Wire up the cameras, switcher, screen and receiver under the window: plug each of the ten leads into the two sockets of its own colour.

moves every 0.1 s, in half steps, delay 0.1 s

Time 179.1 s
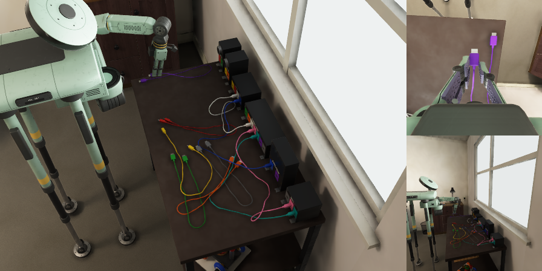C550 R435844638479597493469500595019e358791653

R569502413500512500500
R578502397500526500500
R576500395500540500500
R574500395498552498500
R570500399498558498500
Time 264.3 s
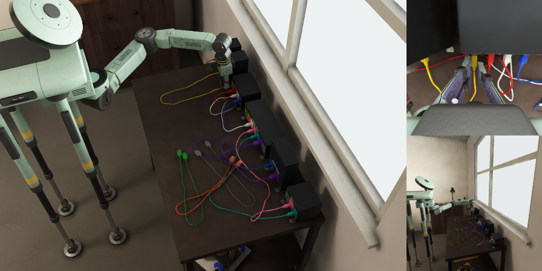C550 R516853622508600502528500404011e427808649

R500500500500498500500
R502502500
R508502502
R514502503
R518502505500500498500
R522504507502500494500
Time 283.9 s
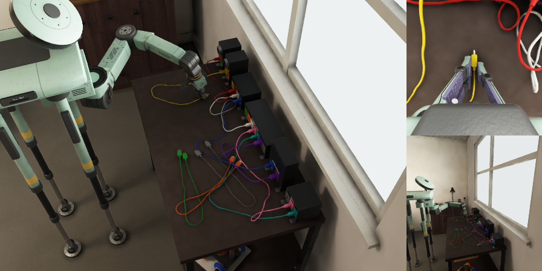C550 R489863616521597515556500417011e403812661

R502458500500502500500
R510428504500512500500
R526414507500524502500
R558438510498534502500
R587476513498540502500
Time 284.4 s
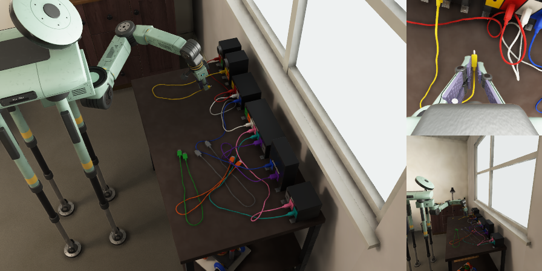C550 R493848617522597512545500411011e404806660

R593514516500530502500
R583532515500516500500
R558534512
R534526509502502498500
R516514505
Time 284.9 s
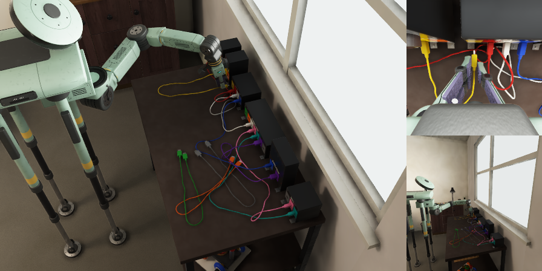C550 R512852621522597506528500404011e418808655

hold
hold
hold
hold
R506500502
R512498504
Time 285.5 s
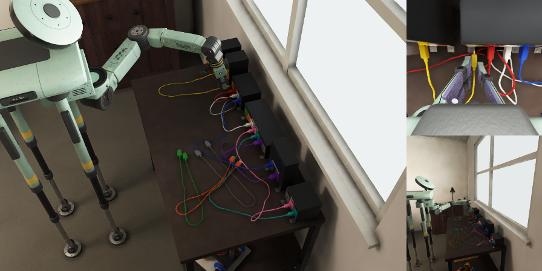C550 R514853621523597507528500404011e419808655

R514498503
R514500503500500498500
R514502503
R518502505500500496500
R522504507502500490500
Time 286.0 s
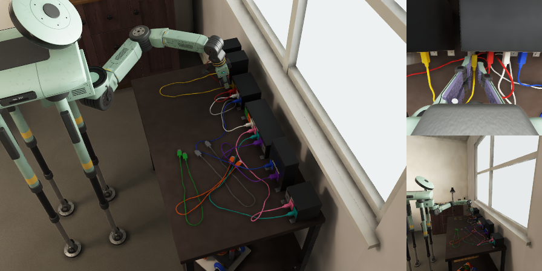C550 R516852622523597507528500404011e421808653

R522506507504502488500
R520504505502500494500
R522502505500496500500
R520504507502500496500
R520504507502504488500
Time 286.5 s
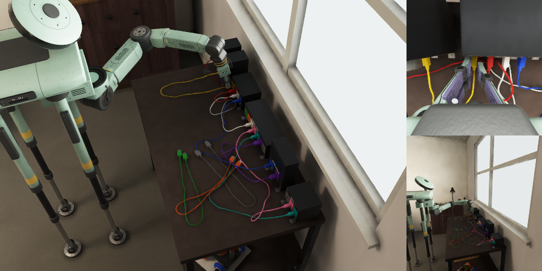C550 R518853622522597507529500404011e422808653

R520504507502502488500
R520504505502500492500
hold
hold
R508502502500500496500
R498500500500500498500
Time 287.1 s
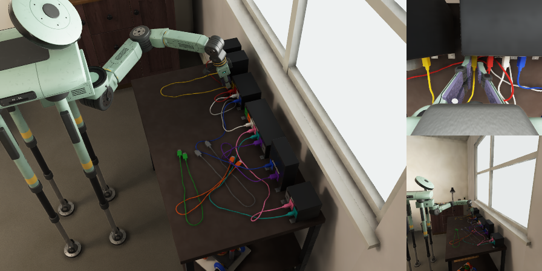C550 R518853623524597507528500404011e421808653

R496500498500500500500
hold
hold
R500500500500500500500
hold
hold
hold
R500500500
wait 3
R500500500500500500510
R500500500500500500506
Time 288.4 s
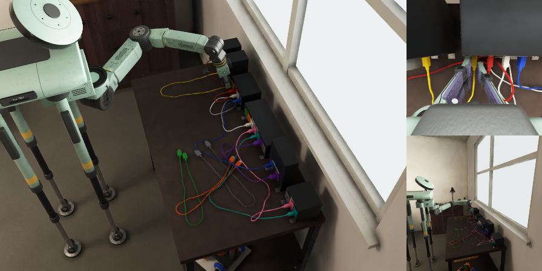C550 R518853623525597507528500404011e421808653

hold
hold
hold
R498496500
R494488498
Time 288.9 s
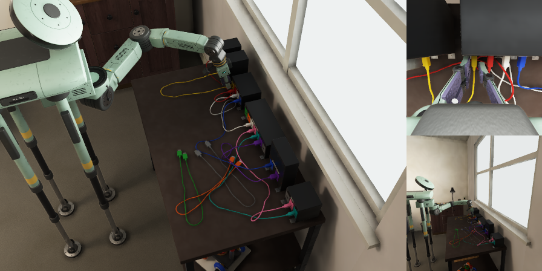C550 R518853623525597507528500404017e421808653

R485474477
R474458447500500502500
R469462415498498502500
R470484391498496504527
R471502377498494506500
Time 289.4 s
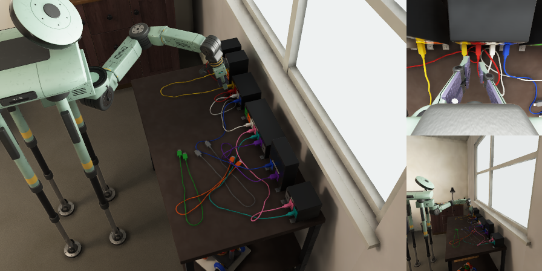C550 R513845612524597507529500404017e421804652

R469506373498492506500
R469506375498492506500
R469506373496492508500
R469506373496490508500
R471504373496490506500e564494435
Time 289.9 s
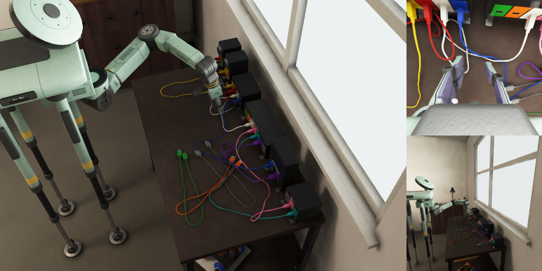C550 R505846579518598507535500406044e435799642

R471504375496492506500
R471506375496492508500
R469506375496490508500
R471504377496490506500
R471504375496492506500
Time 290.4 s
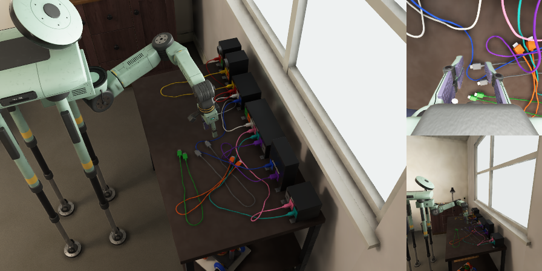C550 R497848545511599506544501410044e451797622

R471504375494492506500
R469506375494490506500
R471506377496490504500
R469506373496490504500
R471504377494492506500
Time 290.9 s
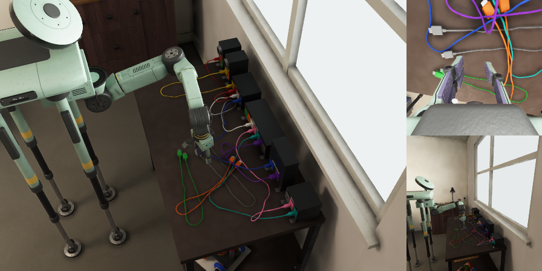C550 R490849511506600504552501414044e463796595

R469504373494492506500
R469506373496492504500
R472506385496494502500
R474504393496496502500
R481504419
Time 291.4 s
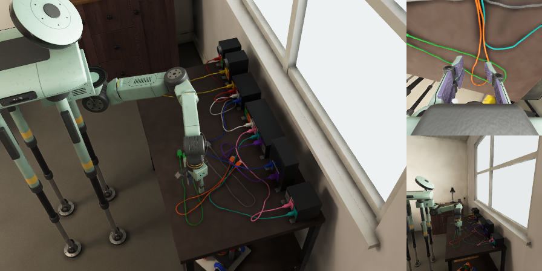C550 R482850478500600501558501418044e465798566

R488502446
R495500474
R500500492
hold
hold
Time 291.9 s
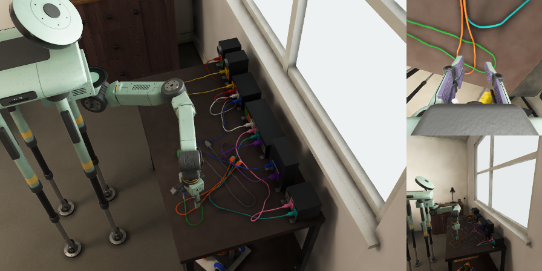C550 R478851465500600500558500419044e463798553

hold
R504522502500496500470
R508544502500492500500
R508558502
R504552502500496500500
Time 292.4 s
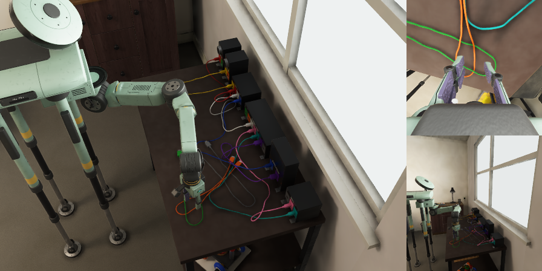C550 R479855465500600500561500421039e464801554

R502540500
R500526500
R500512500
hold
hold
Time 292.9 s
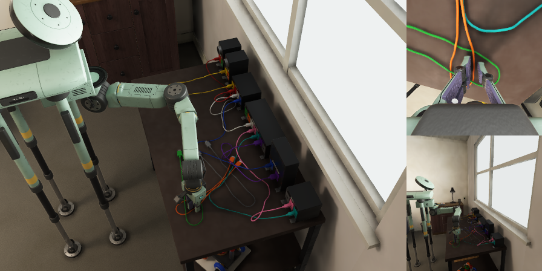C550 R480865465500600500562500422014e465805554

R500500500500500500486
hold
hold
hold
hold
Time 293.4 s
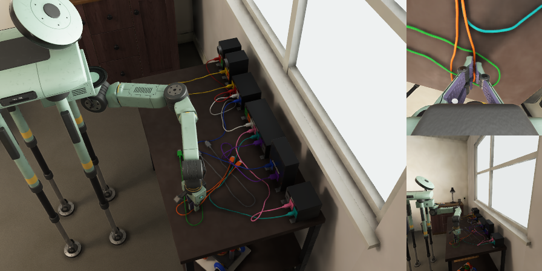C550 R480865466500600500562500422004e465805554

hold
hold
hold
hold
hold
R500482500
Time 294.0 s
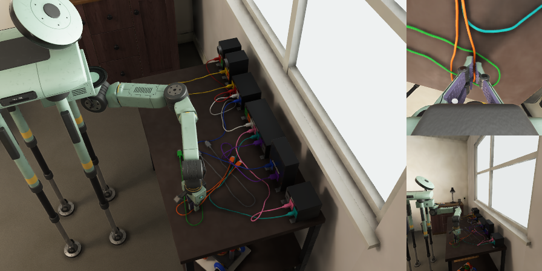C550 R480865466500600500562500422003e465805554

R500460500
R504428506
R511404516498500500500
R521392531492502500500
R530394547484502501500
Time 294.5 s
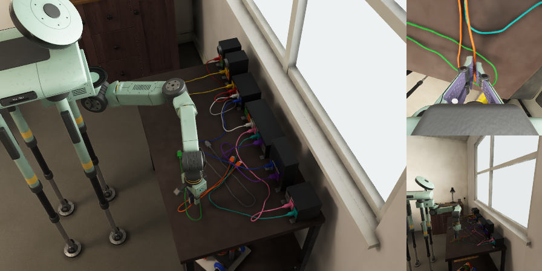C550 R481851467500600499562499422003e463798556

R536394557478504501500
R536396559474508499500
R532396551470512497500
R528392547470512495500e495488574
R524388541468512493500e494492564
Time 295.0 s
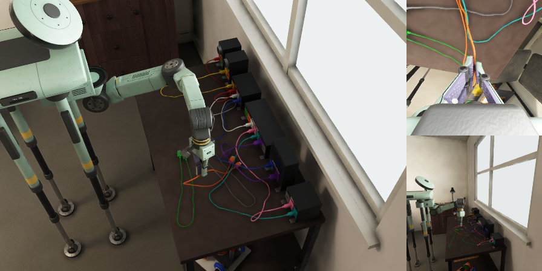C550 R490823481501598479557482420003e463790576

R521386535468512491500
R517388529468510491500
R515386525468510489500
R513386522468510489500
R509386520468510489500
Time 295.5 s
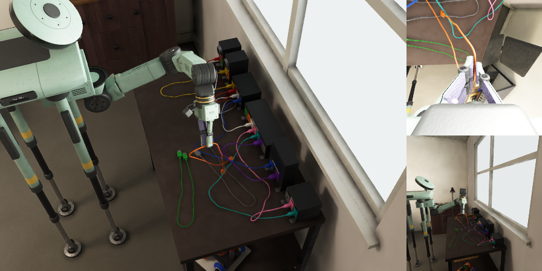C550 R495792490505587451546454424003e461787590

R509386518465508487500
R509384518463508485500
R509386518463508483500
R509388518463506483500
R509390516461504485500
